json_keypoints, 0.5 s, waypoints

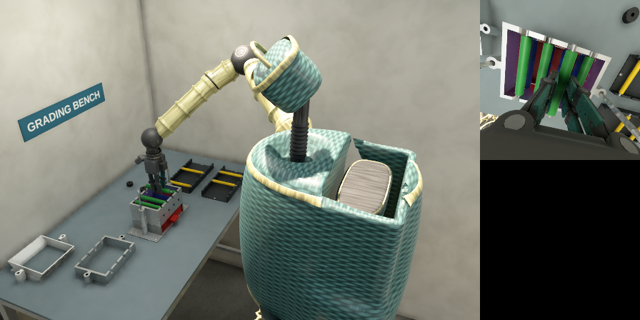R 720 -236 158, 0 1 -100, 5 -100 -1, 17. Base. Camera -201 869 1084, 38 -78 -50, -90 -43 -1
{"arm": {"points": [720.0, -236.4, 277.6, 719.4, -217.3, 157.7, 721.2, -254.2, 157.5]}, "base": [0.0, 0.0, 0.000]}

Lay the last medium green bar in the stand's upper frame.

{"arm": {"points": [720.1, -236.8, 266.7, 719.6, -220.6, 146.8, 721.2, -251.7, 146.6]}}
